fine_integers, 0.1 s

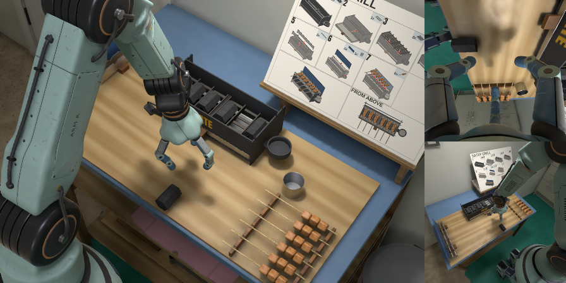R 369 -27 119, 4 -19 -98, 84 -52 14, 77, tips 0 -47 147, 40 23 147, -39 23 146. Base. Camera -260 -525 1242, 49 34 -80, 58 -82 0
36901,-2717,11944,25852,14226,-843,7663,0,-4674,14655,4042,2340,14655,-3943,2271,14608,0,0,0

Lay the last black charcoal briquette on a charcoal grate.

32436,-2975,9960,25573,13937,-1245,7717,0,-4656,14654,4068,2355,14658,-3930,2257,14620,3,0,0
